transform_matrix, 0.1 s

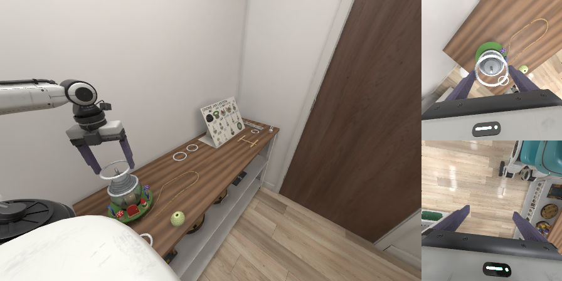R 295 -304 376, 0 0 -100, 0 100 0, 128. L 206 560 242, 0 0 -100, 81 -58 0, 98. Base. Head 40 32. Camera 138 58 588, 65 55 -53, 64 -77 0
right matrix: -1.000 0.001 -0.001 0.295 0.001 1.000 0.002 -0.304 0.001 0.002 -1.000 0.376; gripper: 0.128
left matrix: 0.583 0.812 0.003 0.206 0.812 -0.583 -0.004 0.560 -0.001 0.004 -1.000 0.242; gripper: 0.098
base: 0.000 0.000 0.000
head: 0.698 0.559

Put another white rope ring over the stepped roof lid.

right matrix: -1.000 0.001 0.000 0.295 0.001 1.000 0.001 -0.304 0.000 0.001 -1.000 0.376
left matrix: 0.583 0.812 0.002 0.206 0.812 -0.583 0.003 0.561 0.003 0.000 -1.000 0.221; gripper: 0.088
head: 0.697 0.559
